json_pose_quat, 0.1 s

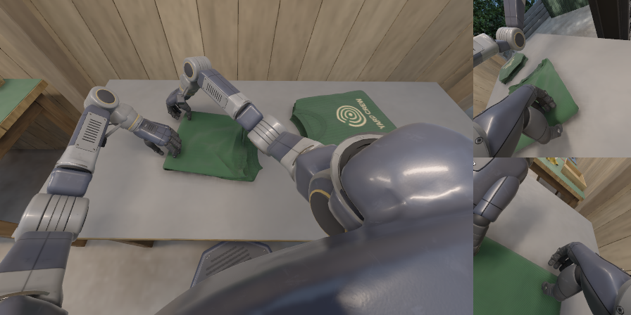R 663 -85 41, -4 -5 -100, 66 75 -6, 36, tips 15 21 125, 21 72 125, 4 73 125, -12 73 122, -27 74 109. L 518 22 39, -4 -5 -100, 60 79 -7, 36, tips 15 -21 124, 21 -72 126, 4 -73 126, -13 -73 122, -28 -75 109. Base. Head -28 58. Camera 96 -33 572, 46 -25 -85, -47 -88 0
{"right": {"position": [0.663, -0.085, 0.041], "rotation": [0.010, -0.352, -0.935, 0.030], "gripper": 0.036, "thumb": [0.015, 0.021, 0.125], "index": [0.021, 0.072, 0.125], "middle": [0.004, 0.073, 0.125], "ring": [-0.012, 0.073, 0.122], "little": [-0.027, 0.074, 0.109]}, "left": {"position": [0.518, 0.022, 0.039], "rotation": [0.013, -0.319, -0.947, 0.032], "gripper": 0.036, "thumb": [0.015, -0.021, 0.124], "index": [0.021, -0.072, 0.126], "middle": [0.004, -0.073, 0.126], "ring": [-0.013, -0.073, 0.122], "little": [-0.028, -0.075, 0.109]}, "base": [0.000, 0.000, 0.000], "head": [-0.489, 1.014]}

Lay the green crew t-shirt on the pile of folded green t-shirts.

{"right": {"position": [0.661, -0.086, 0.029], "rotation": [0.012, -0.348, -0.937, 0.035], "thumb": [0.015, 0.022, 0.125], "little": [-0.027, 0.075, 0.109]}, "left": {"position": [0.517, 0.018, 0.027], "rotation": [0.014, -0.323, -0.946, 0.037], "index": [0.021, -0.072, 0.125]}, "head": [-0.488, 1.014]}
